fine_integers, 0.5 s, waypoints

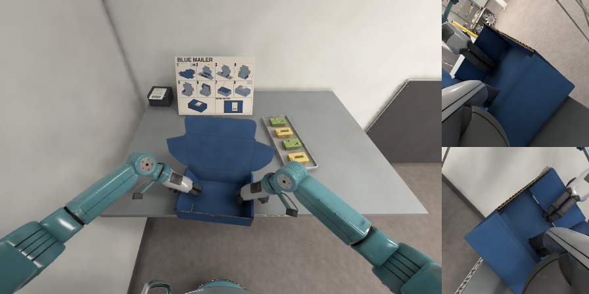R 410 -115 26, 16 -17 -97, 11 98 -15, 58, tips 15 10 124, 22 84 126, 4 83 126. L 447 137 21, 21 3 -98, 13 99 5, 68, tips 15 -8 124, 21 -90 125, 4 -92 125. Base. Head 0 48. Camera 121 0 644, 67 0 -75, 0 -100 0
40996,-11549,2631,1412,29624,-2404,5824,1534,1021,12380,2172,8356,12562,444,8335,12569,44689,13718,2126,1922,29281,598,6849,1526,-756,12412,2113,-9009,12482,389,-9200,12489,0,0,0,16,8409

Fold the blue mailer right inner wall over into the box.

41070,-11965,2926,1417,29616,-2451,5620,1541,1033,12382,2065,8074,12566,444,8230,12469,43879,14564,2966,1766,29480,2133,2933,1582,-2528,12216,2052,-7519,12486,389,-8102,12460,2,11,5,19,8410
